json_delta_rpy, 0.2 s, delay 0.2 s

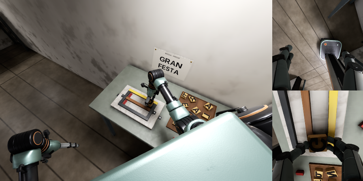R 469 -288 954, -8 11 -99, 56 -82 -13, 45, tips 0 -31 145, 12 31 147, -12 31 147. L 360 280 1002, 0 0 -100, 0 -100 0, 126, tips 0 75 145, 12 -74 147, -12 -74 147. Base. Camera 118 -30 1676, 53 -24 -81, -41 -91 0

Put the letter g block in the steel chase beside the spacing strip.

{"right": {"position": {"x": 0.5, "y": 0.1, "z": -0.2}, "grip": 0.24}, "left": {"position": {"x": 0.5, "y": 0.1, "z": -0.2}}}
